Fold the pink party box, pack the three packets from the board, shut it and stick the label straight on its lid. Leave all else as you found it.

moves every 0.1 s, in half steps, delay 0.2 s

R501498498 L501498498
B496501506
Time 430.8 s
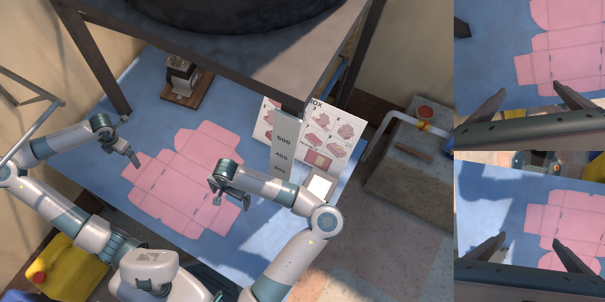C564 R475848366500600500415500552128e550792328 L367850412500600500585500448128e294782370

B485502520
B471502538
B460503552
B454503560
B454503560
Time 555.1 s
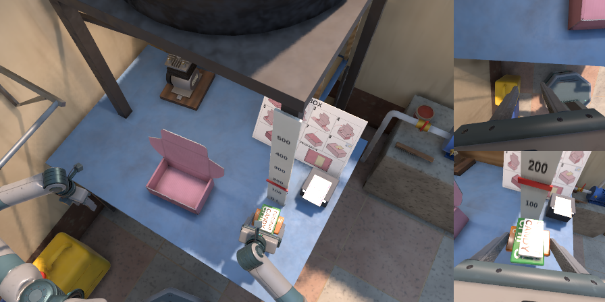C564 R509860349526573563593500462109e538855250 L330858368500600500594500465060e252800337

hold
hold
hold
hold
hold
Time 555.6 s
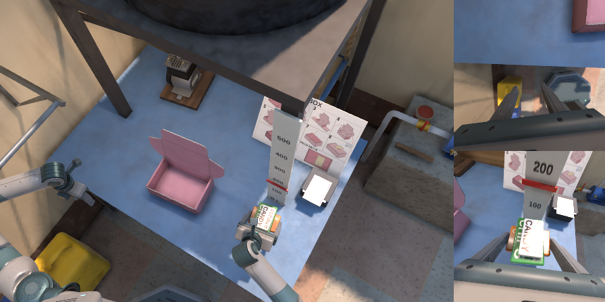C564 R508861350526573563592500461109e535855251 L329858371500600500593500464060e250800341

R463500521e498488543
R426502541500502500500e495476586
R397500554e486462623
R387496555500502500500e480454631
R384492550e473446632
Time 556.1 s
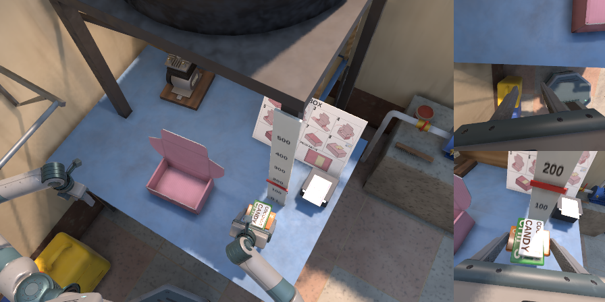C564 R498861356527573563592499460109e534852263 L329858371500600500593500464060e250800341

R381488545501502502500e466438634
R382488544e458432634
R382488542499502502500e450426632
R382490544e441420629
R384492544500502500500e436412623
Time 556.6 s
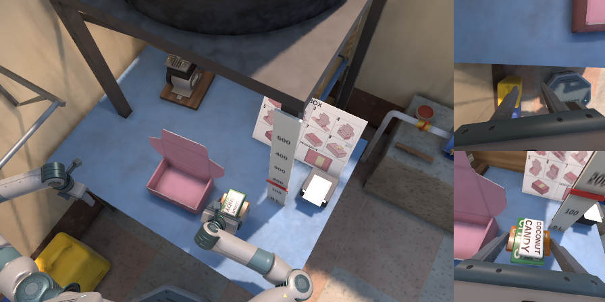C564 R473860367528573562591500459109e526839292 L329858371500600500593500464060e250800341

R385496547e426412616
R386498549500502500500e422406609
R387504553e414406600
R390508558e406404592
R395514564499502502500e404404581
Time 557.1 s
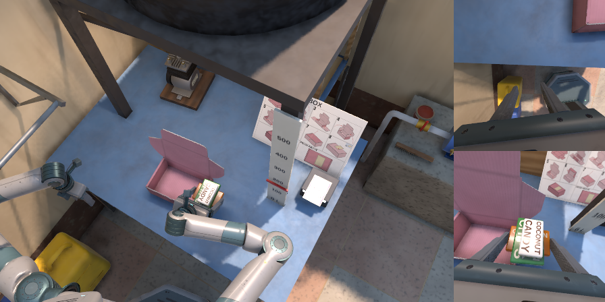C564 R450859376530573562590499457109e513825313 L329858371500600500593500464060e250800341

R400518567e394412572
R405524571e394444559
R412526571501502502500e400480547
R438520549e430506528
R468508524
